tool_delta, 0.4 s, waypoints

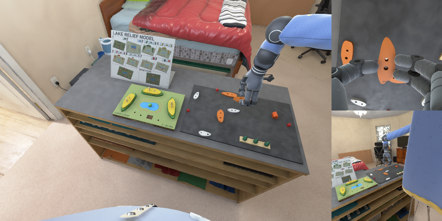R 404 612 564, 0 100 0, -8 0 -100, 27, tips 0 -26 159, 15 23 160, -15 23 160. Base. Camera 717, 0 78 62, 100 0 0

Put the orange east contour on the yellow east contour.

R385506500500499551485t500506498i500496499m500495498
